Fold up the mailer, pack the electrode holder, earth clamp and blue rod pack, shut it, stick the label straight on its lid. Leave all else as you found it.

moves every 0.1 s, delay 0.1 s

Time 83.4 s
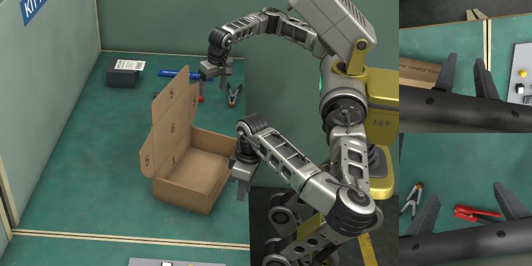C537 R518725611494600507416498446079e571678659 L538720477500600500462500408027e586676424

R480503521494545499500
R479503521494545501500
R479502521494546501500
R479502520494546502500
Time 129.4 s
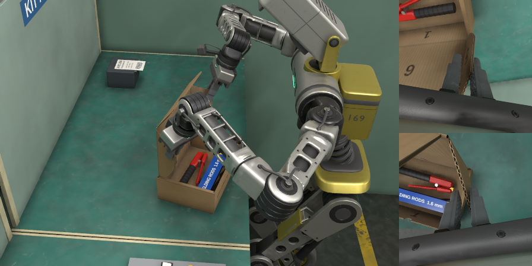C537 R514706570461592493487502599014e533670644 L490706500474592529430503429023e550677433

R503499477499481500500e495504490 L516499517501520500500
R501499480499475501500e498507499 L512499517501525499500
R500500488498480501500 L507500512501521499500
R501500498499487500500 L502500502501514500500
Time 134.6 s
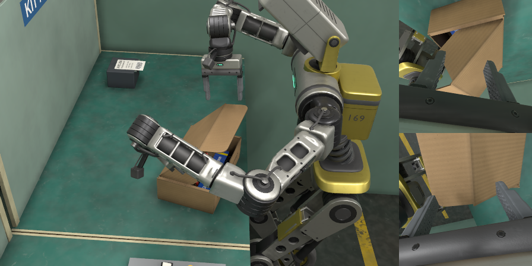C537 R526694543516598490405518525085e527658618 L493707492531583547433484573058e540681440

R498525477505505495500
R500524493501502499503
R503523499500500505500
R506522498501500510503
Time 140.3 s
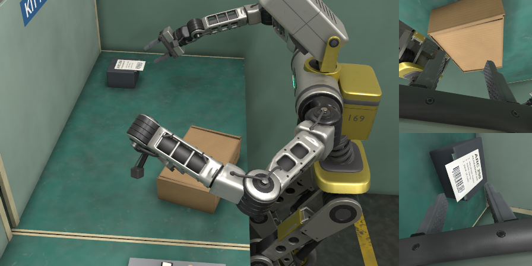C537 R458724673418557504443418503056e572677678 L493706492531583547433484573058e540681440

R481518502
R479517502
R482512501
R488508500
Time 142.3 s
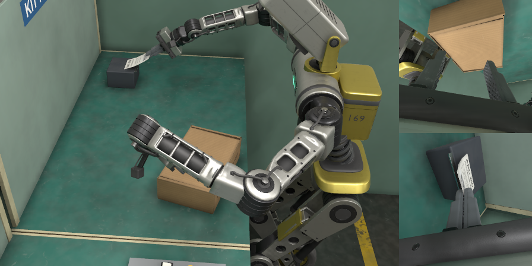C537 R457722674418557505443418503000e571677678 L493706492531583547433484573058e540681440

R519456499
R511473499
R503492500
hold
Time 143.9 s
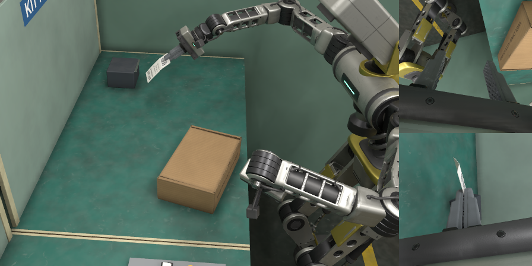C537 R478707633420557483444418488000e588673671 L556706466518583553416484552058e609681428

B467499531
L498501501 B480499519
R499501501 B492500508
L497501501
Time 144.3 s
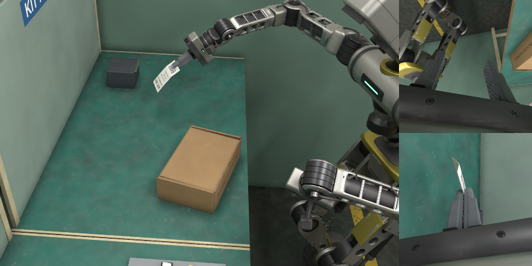C537 R485707621421557476446418483000e592673668 L576706461513583555412484545058e637681429

R499501501
hold
hold
hold
R508499474500505500500
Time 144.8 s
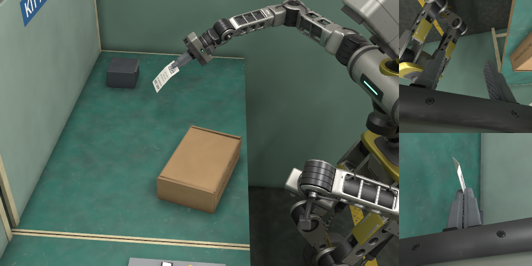C537 R484707622422557476445418483000e592673668 L575707461513583554412484545058e637681429

R516498449500510500500
R518496438500512500500
R518496439500512500500
R518497440500512500500e466489461
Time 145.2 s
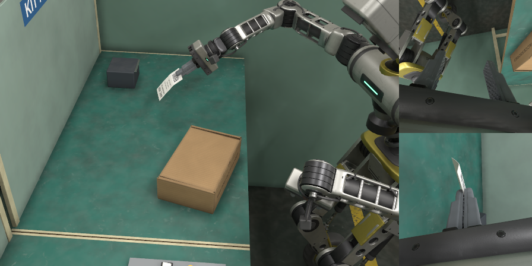C537 R489707604419557485444418490000e585672663 L575707461513583555412484545058e637681429

R518497440500512500500
R518499440500512500500
R518503440499512500500
R518505441500512500500
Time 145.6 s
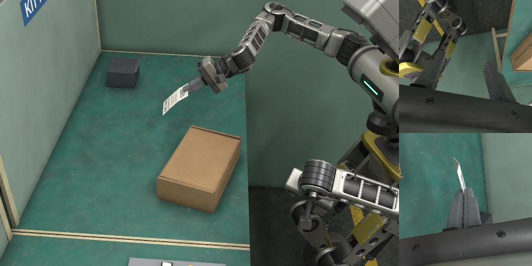C537 R497706574418557502443418501000e566668636 L575706461513583554412484545058e637681429

R519506441500512500500e481498428
R519506440500512500500e489498426
R518506441500511500500
R516506447500510500500
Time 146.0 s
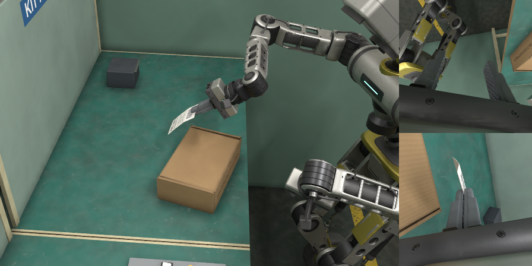C537 R505708547420557517444418512000e560668604 L575707461513583554412484545058e637681429

R514505456500508500500
R509502474500504500500
R503501491
hold
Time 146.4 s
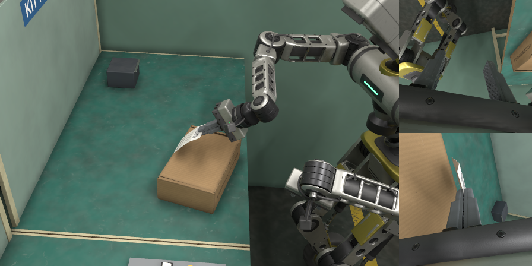C537 R509710532422557525446418517000e561669589 L575707461513583555412484545058e637681429

hold
R500500500500500500500
hold
R501504500500501500500
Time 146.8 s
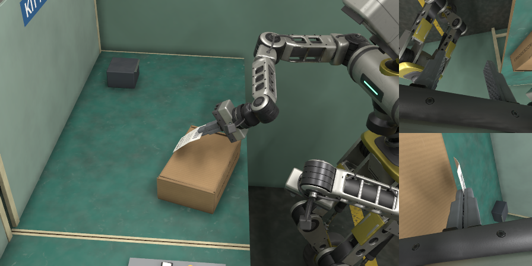C537 R509710532422557525446418517000e561670589 L575706461513583555412484545058e637681429

R504510501500502500500
R509515499500502500500
R514516496
R516518495
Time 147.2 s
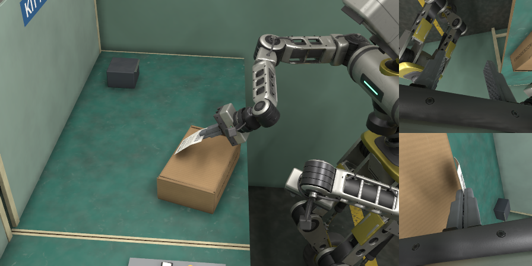C537 R511714532422557527446418519000e561672588 L575707461513583555412484545058e637681429

R513520496
R510521497
R509520497e502504494
R508518497e502501493
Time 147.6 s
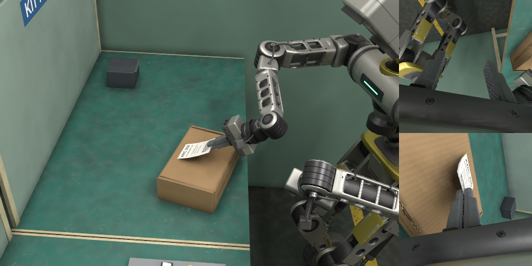C537 R517722530422557527446418519000e562676585 L575707461513583555412484545058e637681429

R506516498e502503494 Le500501500
R503513499
R501508500
R500502500500500500514
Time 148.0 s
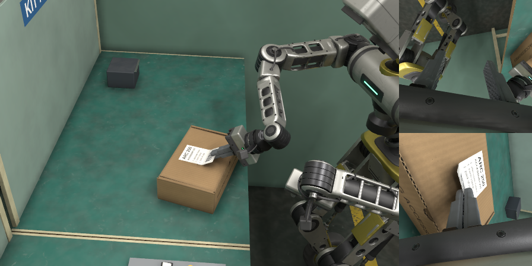C537 R519730529422557527446418519000e563677583 L575707461513583555412485545058e637682429

R499499501
R498496501
hold
hold
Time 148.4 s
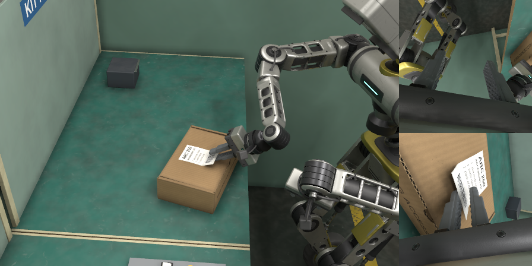C537 R519729529422557527446418518014e563677583 L575706461513583555412484545058e637681429

hold
hold
hold
hold
hold
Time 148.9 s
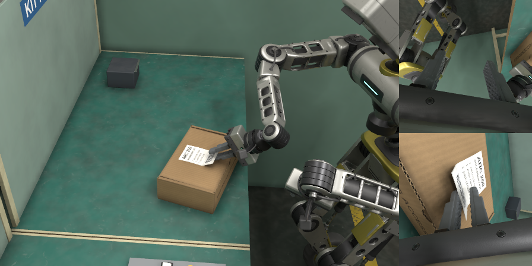C537 R519729529422557527446418519014e563677583 L575707461513583555412484545058e637681429

R499500500
hold
hold
hold
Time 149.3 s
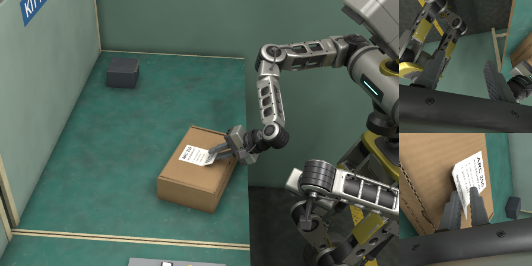C537 R518729529422557527446418519014e563677583 L575706461513583555412484545058e637681429

R501500499
R507498498
R513495496
R515489495
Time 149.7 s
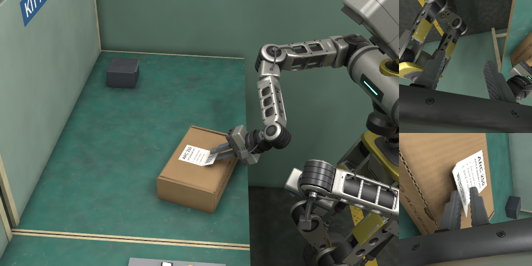C537 R520729528422557527446418519014e563677583 L575707461513583555412484545058e637681429

R511485496499500497486e501488498
R495484502496501486500e497483511
R477487508493501476500e493490523
R460498512492500475500e493501522
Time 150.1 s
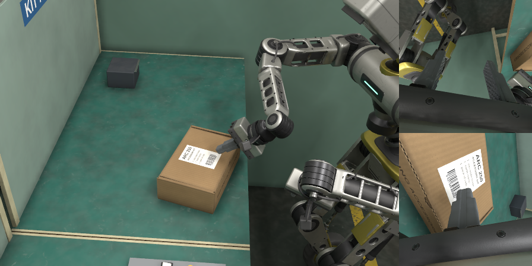C537 R519722529435572524432431524000e562671587 L575706461513583555412484545058e637681429

R451510514493500480500
R454519514496500488500
R463525512498499493500
R479523506499499497500
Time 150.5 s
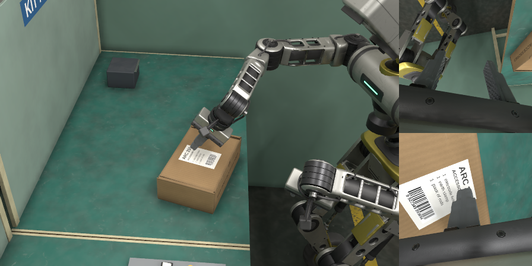C537 R502727534452586518419449528000e561675589 L575707461513583554412484545058e637681429

R493516502
R499508500
R500503500
R502498500500500500500
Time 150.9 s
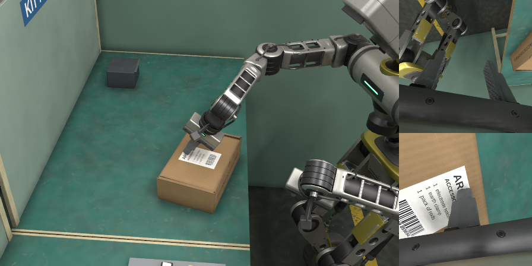C537 R499732535453587517418450528000e561678588 L576706461513583554412484545058e637681429

R505492499
R517492495
R526498491
R520507493
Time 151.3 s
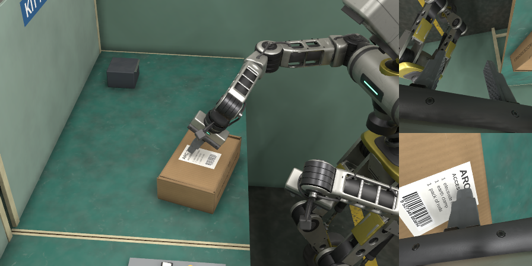C537 R504730534453587516418450528000e561677589 L575707461513583555412484545058e637681429

R509512497
R503509500
R501503500
R502497499
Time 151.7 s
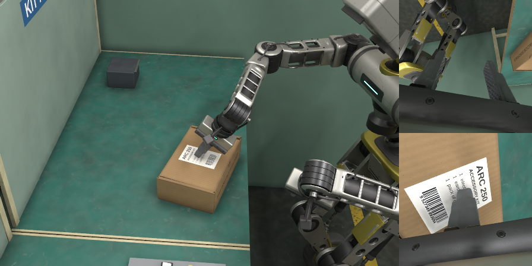C537 R507732532452586517419449529000e561678590 L575706461513583555412484545058e637681429

R506490498
R517489495
R526494492
R520507493
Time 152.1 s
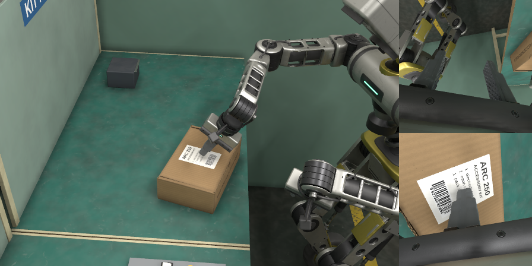C537 R513729531453586517418450528000e561676590 L575706461513583555412484545058e637681429

R509516497
R502514500
hold
hold
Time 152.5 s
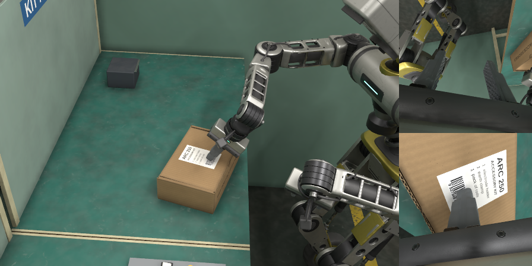C537 R516733529452586517419449529000e561678590 L575706461513583554412484545058e637681429

hold
R510487508500500499540
R521470517500500499540
R530467528500500500540
R537476536500500500536
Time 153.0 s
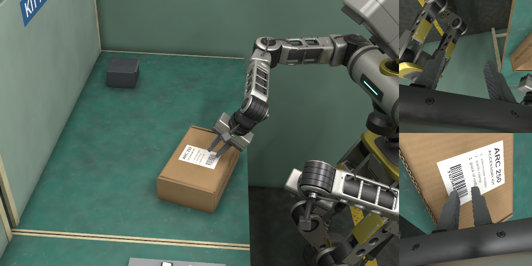C537 R521727533453586517418450528034e560674594 L575707461513583555412484545058e637681429

R538480540
R539480540e502479538
R540480539e507466534
R538482537e509469531
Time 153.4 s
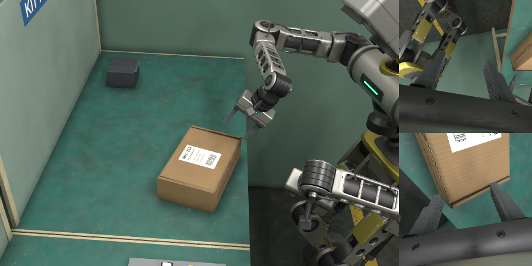C537 R538717548452586516418450528070e560667611 L575706461513583555412484545058e637681429

R523490524e506484519
R507497509
hold
hold
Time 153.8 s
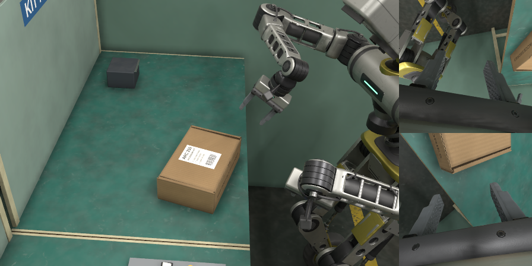C537 R549712558452586516418450528070e563659620 L575706461513583555412484545058e637681429

hold
hold
hold
hold
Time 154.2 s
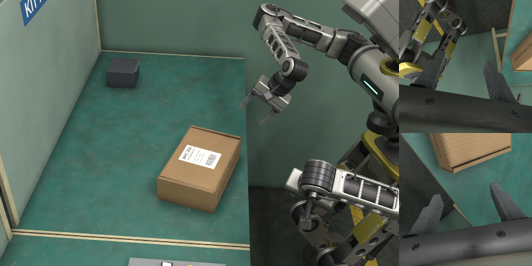C537 R549712558453586517418450528070e563659620 L575707461513583555412484545058e637681429

hold
hold
hold
hold
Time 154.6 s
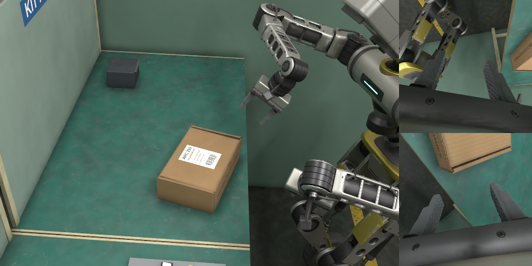C537 R549712558453586517418450528070e563659620 L575707461513583555412484545058e637681429

done
